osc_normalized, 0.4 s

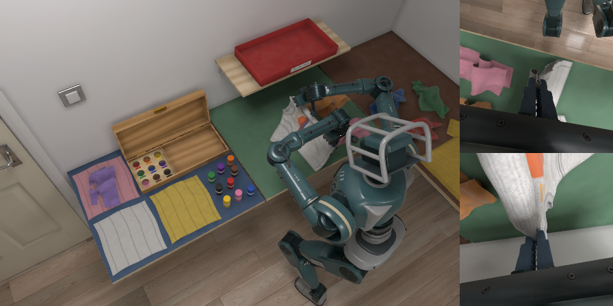R 552 -227 170, 52 -18 -84, 22 97 -7, 4. L 273 -157 167, -4 -15 -99, 23 96 -16, 4. Base. Camera -69 864 1570, 38 -39 -84, -70 -72 2

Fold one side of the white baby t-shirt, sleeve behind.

[-0.049, -0.144, 0.296, -0.055, -0.047, 0.001, 0.90, -0.049, -0.143, 0.296, -0.107, 0.020, 0.001, 1.00, 0.000, 0.000, 0.000]
